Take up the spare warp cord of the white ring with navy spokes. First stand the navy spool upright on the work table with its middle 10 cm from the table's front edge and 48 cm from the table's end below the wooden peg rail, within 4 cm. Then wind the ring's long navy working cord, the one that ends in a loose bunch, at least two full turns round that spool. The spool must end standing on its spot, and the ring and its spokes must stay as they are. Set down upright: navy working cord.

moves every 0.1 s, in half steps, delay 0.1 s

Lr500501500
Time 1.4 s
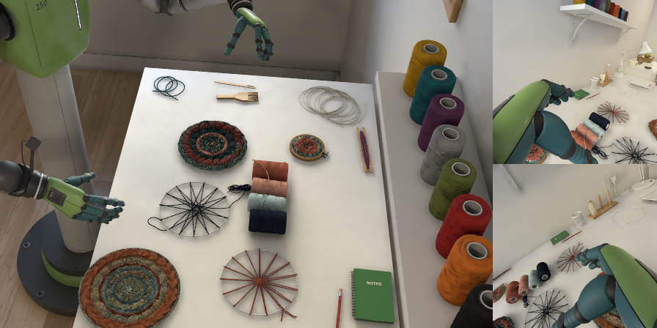C547 R429783492564549559567502425096t515488623i521606624m504606625r487607622l472604602e316798520 L511768608479564426421533551096t515512623i521394624m504394625r487393622l472396602e446791702

L499504492503502497500
L500508477507504491500
L499516460513508484500t500497501i500502501m500501500r500501500l500501501
L498522445519510478500t500492502i500504501m500502500r500502500l500502501
L497526437522512474500t500498500i500501500m500501500
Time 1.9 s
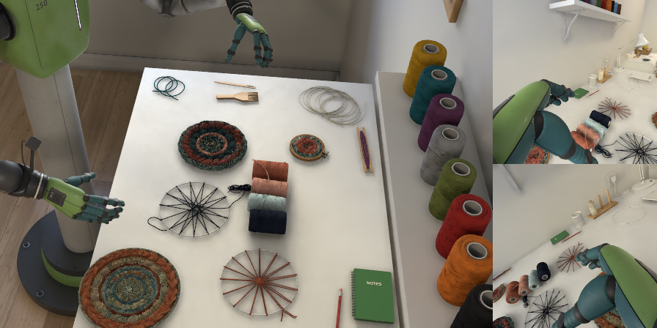C547 R429783492564549559567502425096t515488623i521606624m504606625r487607622l472604602e316798520 L510771602482571432426536557096t515511623i521395625m504394625r487395622l472396603e449790700

L496526433522512474500t500493502i500504501m500504500
L496526433522512474500t500496501
L496526433523512472500t500498501i500502501r500501500
L496528433523512472500t500502499r500502500l500501501
L494528434522512474500t500504499r500501500l500498499
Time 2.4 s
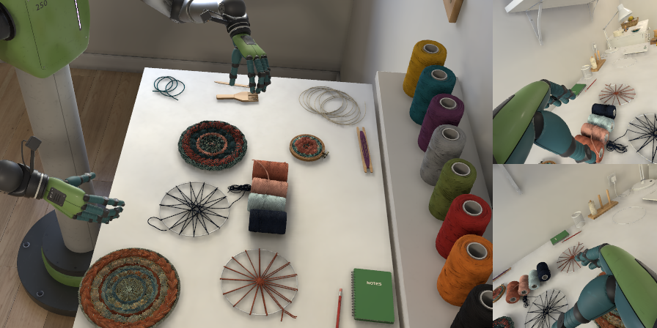C547 R429783492564549559567502425096t515488623i521606624m504606625r487607622l472604602e316798520 L510779585495587451443538573090t515504625i521399626m504398625r488397622l472398603e459788690

L494526434522512474500t500501500m500501500r500502500l500502501
L496528433521512472500t500494501i500503500m500502500r500503500l500503502
L496528433521512472500t500499500i500502500m500502500
L494528434522512474500t500493501i500501500m500502500r500503500l500501501
L494528434522512474500t500502499i500500499m500502500
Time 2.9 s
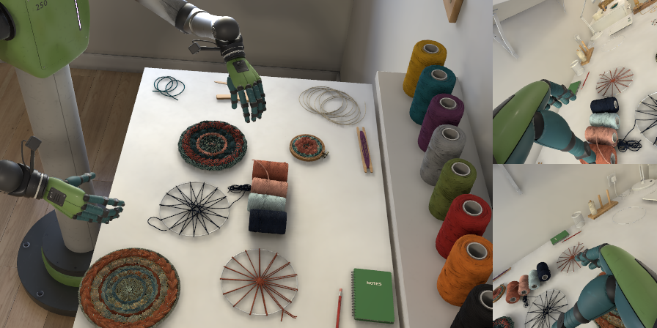C547 R429783492564549559567502425096t515488623i521606624m504606625r487607622l472604602e316798520 L509787567513595470462533586088t515504625i521402626m504400625r488400622l472401605e466787675

L494530434521512472500t500499500i500501500r500502500l500501501
L496530433521512472500t500492501i500506501m500504500
L496530433522512474500t500501499i500501500m500502500r500501500
L494530434522512474500t500499500i500501500r500501500l500501500
L494528436521512472500t500493500i500504500m500503500r500502500l500502501
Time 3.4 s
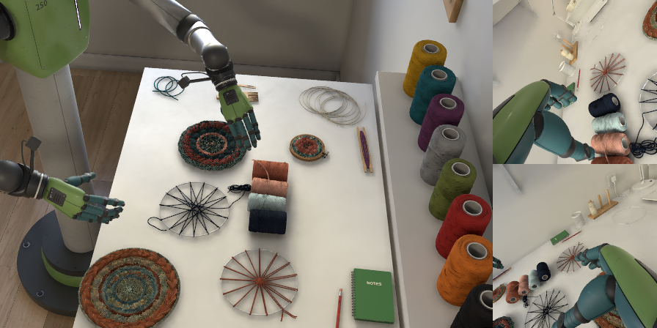C547 R429783492564549559567502425096t515488623i521606624m504606625r487607622l472604602e316798520 L509795549534593488479520596080t515499626i521405626m504404625r488402622l472402606e470785657

L494530436521514472500t500502499i500499499m500501500r500502500l500501501
L494530434521514472500t500495500i500502500m500503500r500503500l500502501
L494532434521512472500t500505499i500499499m500501500l501500500
L494532436522512474500t500498500i500502500m500502500r500502500l500501501
L494532436522512474500t500492500i500505500m500503500
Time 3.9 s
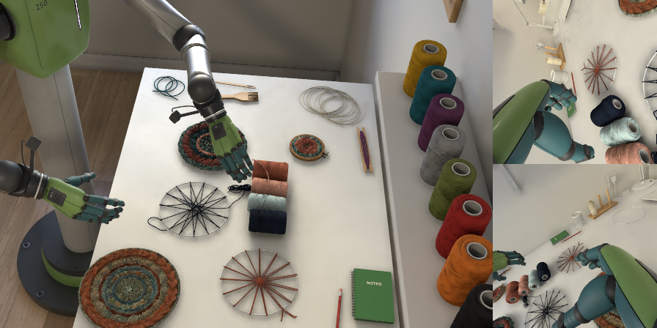C547 R429783492564549559567502425096t515488623i521606624m504606625r487607622l472604602e316798520 L508803532556583502493502600077t515498625i521406626m504406625r488406621l473405607e470782638

L494532436521512472500t500501500i500501500m500501500r500502500l500502501
L497536437522512474500t500495500i500504500m500503500
L503544437522512474500t500504499i500499500m500501500
L517560455516510481500
L533580481508506488500m500499500
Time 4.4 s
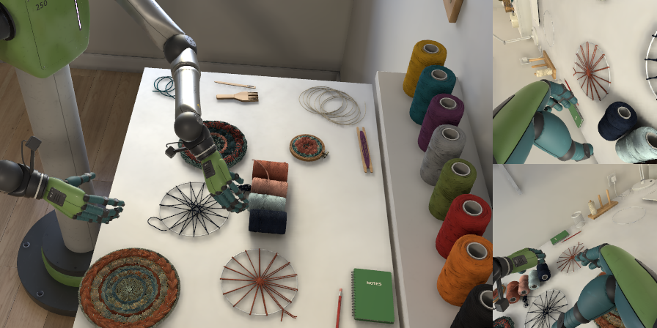C547 R429783492564549559567502425096t515488623i521606624m504606625r487607622l472604602e316798520 L509813515575565511502481598070t515495625i521410626m504409625r488408621l472407608e464776618

L533566498e492496486
L516532502
L504506500
hold
hold
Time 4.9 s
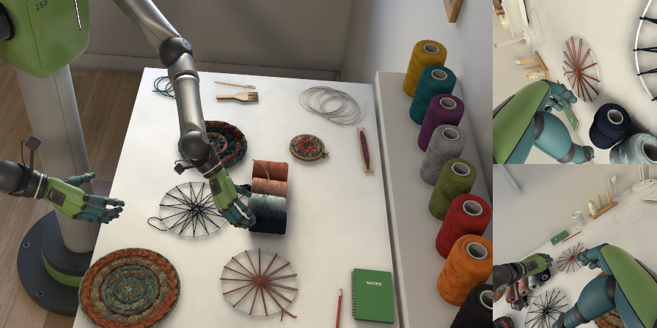C547 R429783492564549559567502425096t515488623i521606624m504606625r487607622l472604602e316798520 L514824514577563511503479598074t515497624i521409626m504409625r488408621l472407608e462775613

L503506503500502500500
L510516505
L519530505500502500500e502496499
L524542506500504500500e505490496
L527544509500504500500e504490494
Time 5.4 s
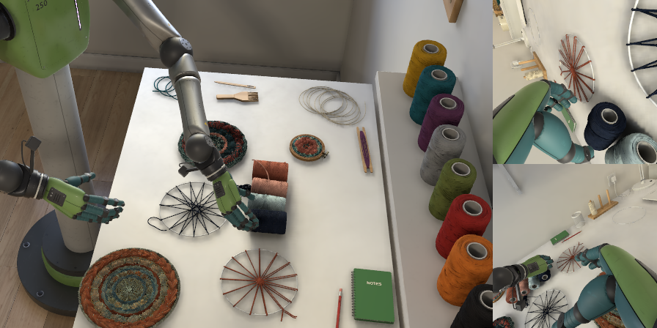C547 R429783492564549559567502425096t515488623i521606624m504606625r487607622l472604602e316798520 L517828515577563510505479598074t515497624i521409626m504408625r488408621l472407608e462775613

L526542507500504500500e500490489
L520532503e497488486
L515524501e496490484
L513518499e491492482
L511516496e488492479
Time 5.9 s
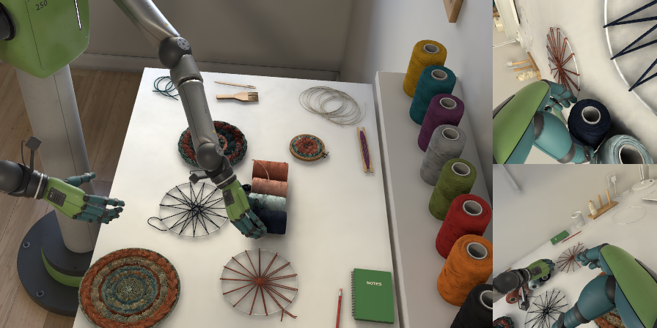C547 R429783492564549559567502425096t515488623i521606624m504606625r487607622l472604602e316798520 L523838516578562508507479597074t515498624i521409626m504408625r488408621l472407608e461772610

L509510496
hold
hold
L500502500i500499500m500501500r500501500
Li500505500m500506500r500506500l500506501
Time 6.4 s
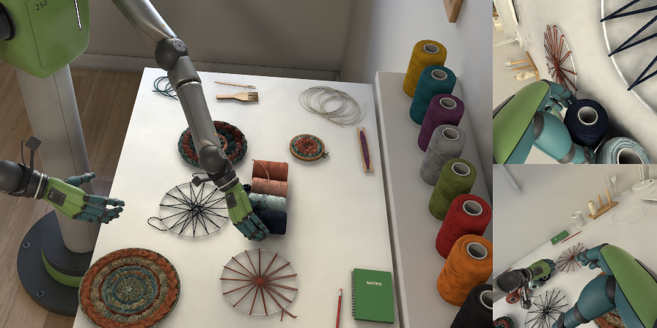C547 R429783492564549559567502425096t515488623i521606624m504606625r487607622l472604602e316798520 L525839515578562508507479597075t515498624i521409626m504408625r488408621l472407608e459770606

Li500511500m500512500r500512500l500511501
Lm500512500r500512500l500511501
Li500510500m500506500r500506500l500505500
Li500504500m500505500r500505500l500504500
Lt500497501i500500499m500501500r500505500l500504500
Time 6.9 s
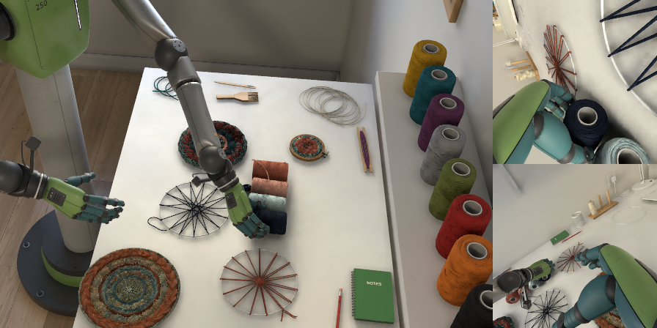C547 R429783492564549559567502425096t515488623i521606624m504606625r487607622l472604602e316798520 L524839515578562508507479597063t515499624i521421626m504421625r488420621l473419609e459770606

Lt501486500i500504499m500503499r500506500l500505500
Lt502472498i500511498m500506498
Lt503461494i500518497m500509498l500502500
Lt504460492i499521496m500511498r500503500l500503500
L499498498l500503500
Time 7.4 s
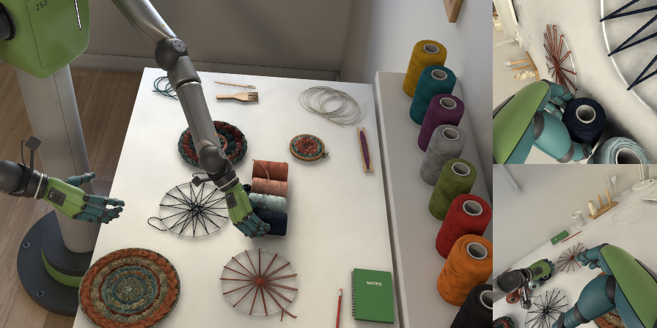C547 R429783492564549559567502425096t515488623i521606624m504606625r487607622l472604602e316798520 L525839515578562508507479597055t513493624i521421625m504423625r488426622l472424609e459770606

L499492498t505461492i499523496m500513498r500503500l500504500
L497478497499500503500r500503500l500503500
L490462497497498503500t503464493i500523496r500503500l500503500e533484524
L477450502492492507500t502468494i500522496r500503500l500503500e543482539
L461444511488486513500t502471495i500520497m500512497
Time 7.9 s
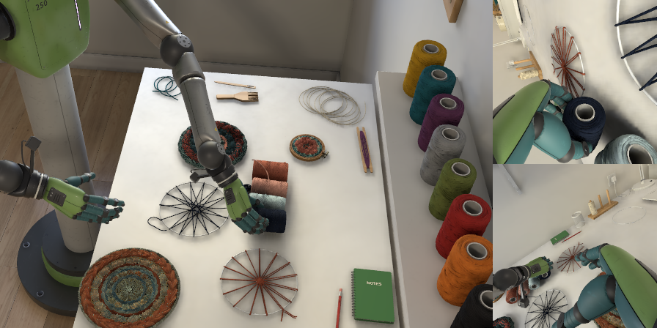C547 R429783492564549559567502425096t515488623i521606624m504606625r487607622l472604602e316798520 L523834515576564508506481598054t515491625i521421626m504423626r488431621l472429609e463769609

L464454512488486513500t501474496i500518497m500511497
L483478507t501477497i500517498m500510498
Lt501478498i499516498
L500500500t501479498i499515498
Lt501480498m500509498
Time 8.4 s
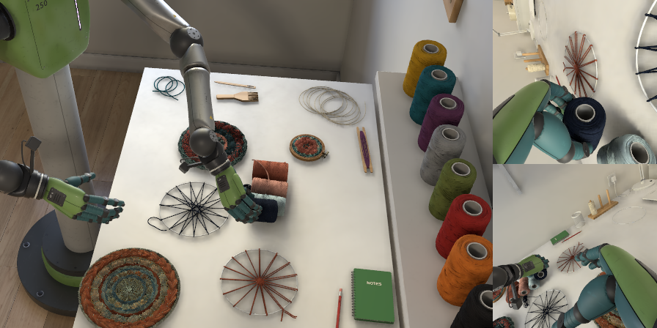C547 R429783492564549559567502425096t515488623i521606624m504606625r487607622l472604602e316798520 L517826517571570509500487599055t515493625i521421626m504424626r488432621l472431609e469768617

hold
L491494505497498503500t500478498
L480486514494492507500
L466478524490486513500
L452468531483482517500t500477498i500515498
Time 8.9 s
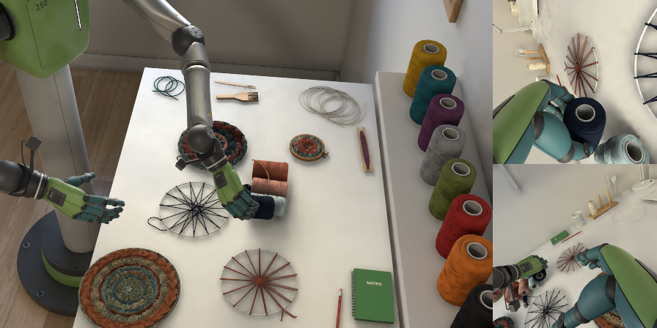C547 R429783492564549559567502425096t515488623i521606624m504606625r487607622l472604602e316798520 L514825519568573509496491599055t516493624i521421626m504425626r488432621l472431609e470769619

L446464538480478521500
L446466543481476522500e511518551
L449472539483478522500e507518545
L452478536480478521500e499524541
L455488533480476521500e493528537
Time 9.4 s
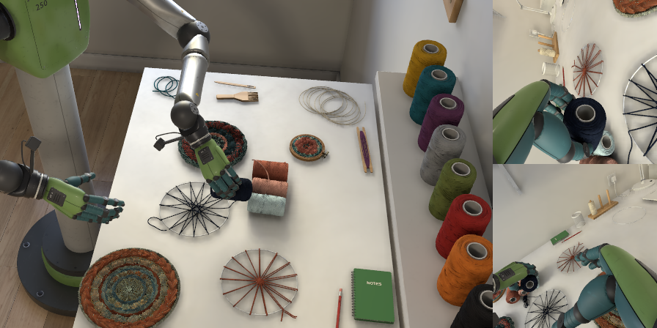C547 R429783492564549559567502425096t515488623i521606624m504606625r487607622l472604602e316798520 L499817529551586506477506597055t515493625i521422626m504425626r488432621l472431609e473774633

L460494530481476522500t501475497i500516497m501509497
L462498530483478522500t501474497
L460498530482478520500
L460498530480478521500i499516497
L462500530481478522500
